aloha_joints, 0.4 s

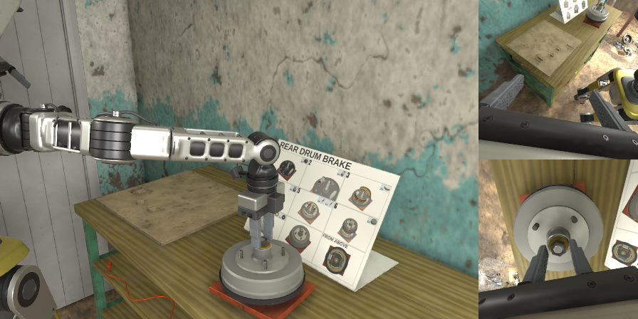R joints 78 126 -95 68 -78 79 -122, 20 -729 142, 0 0 -100, 89 -46 0, 35. L joints 79 48 -44 99 123 -90 138, 411 123 389, -7 -77 -64, -98 16 -9, 110. Torso joints 453. Base. Camera -825 -841 631, 93 17 -34, 18 -98 -2
[1.385, 0.839, -0.763, 1.729, 2.144, -1.567, 2.414, 1.00, 1.357, 2.201, -1.651, 1.184, -1.357, 1.386, -2.134, 0.32, 0.453, 0.000, 0.000, 0.000]

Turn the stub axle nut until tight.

[1.383, 0.840, -0.763, 1.730, 2.144, -1.566, 2.414, 1.00, 1.365, 2.200, -1.651, 1.184, -1.363, 1.391, -2.150, 0.26, 0.453, 0.000, 0.000, 0.000]
